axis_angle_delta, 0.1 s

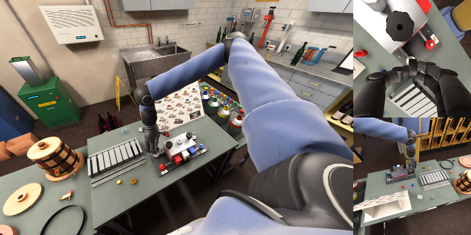R 593 -154 120, -1 1 -100, -71 71 2, 14, tips 0 -18 175, 15 19 177, -15 19 177. Base. Camera 130 -46 776, 64 -36 -67, -49 -87 0

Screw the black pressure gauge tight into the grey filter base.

position: 0.1 -0.2 -0.7; rotation: 0.79 0.61 0.01 1.0; gripper: 0.0; thumb: 0.0 2.8 -1.4; index: 0.0 -2.3 -1.0; middle: 0.0 -2.4 -1.0
